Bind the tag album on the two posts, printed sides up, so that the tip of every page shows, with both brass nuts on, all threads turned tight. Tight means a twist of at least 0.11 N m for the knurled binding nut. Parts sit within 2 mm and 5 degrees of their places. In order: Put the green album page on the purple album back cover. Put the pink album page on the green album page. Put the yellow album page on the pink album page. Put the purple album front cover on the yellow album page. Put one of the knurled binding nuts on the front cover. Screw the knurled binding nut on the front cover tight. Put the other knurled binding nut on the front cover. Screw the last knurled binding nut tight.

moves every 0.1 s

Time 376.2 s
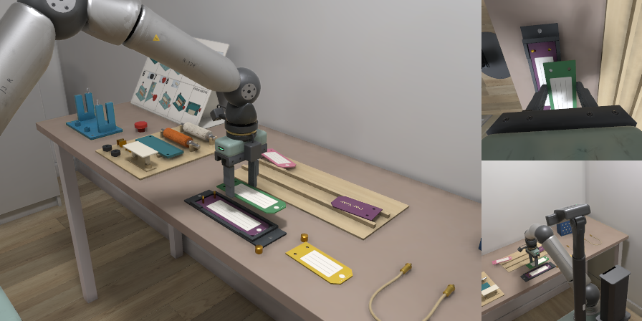C525 R500616464500600500573500568057e428516428

R496500500
R490500500
R482501501
R476503501500501501500
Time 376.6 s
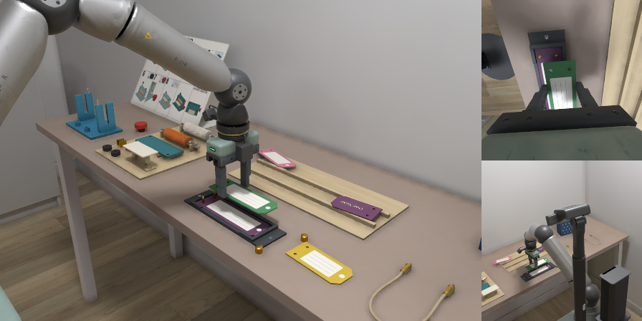C525 R495617464500600500573500568057e425514428

R477507501
R483509501
R489510501
R496507500
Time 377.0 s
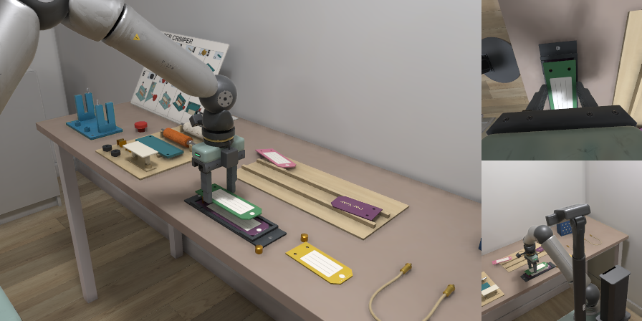C525 R487621464499600500574500567057e421512428

R499504500
hold
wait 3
R500501499
R500502499
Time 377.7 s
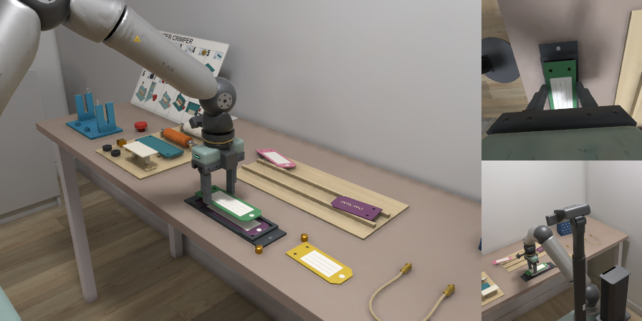C525 R487621464499600500574500567057e421513428

R500504500
R500504500
hold
hold
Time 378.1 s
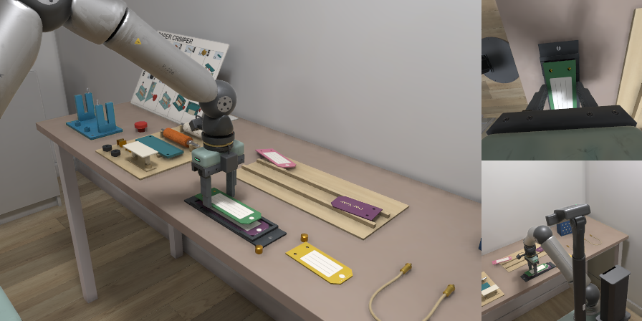C525 R487623464499600500574501567057e422513428

R500500500
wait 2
R500502500
R500504500
R500505500
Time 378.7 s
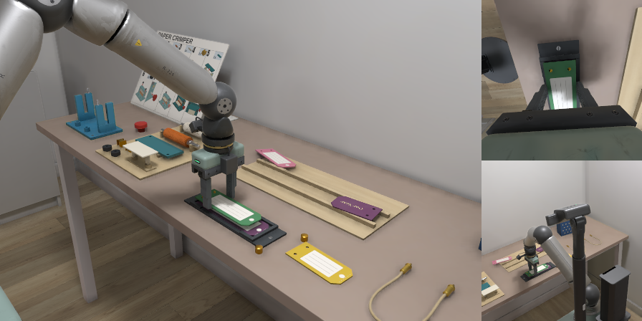C525 R487624464499600500574500567057e422514429

R500506500
R500505500
R500503500500500500516
hold
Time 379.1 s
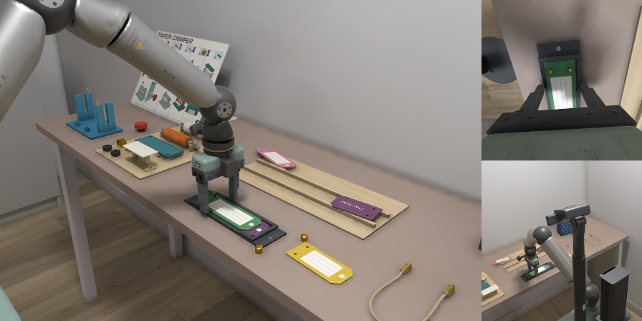C525 R487626464499600500574501567073e423514429

R501501500
hold
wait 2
R500495500
R500489500
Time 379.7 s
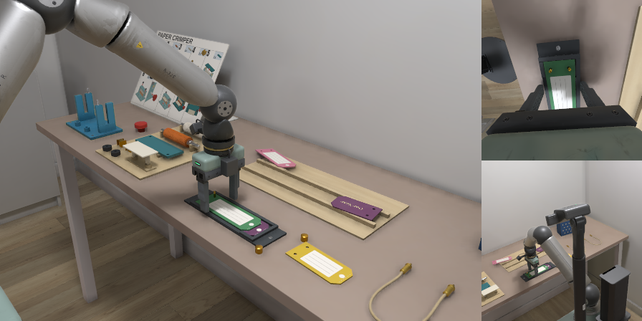C525 R487624464499600500574500567073e422514429

R500482500
R500478501
R503480505502501500500
R507485511505504501500
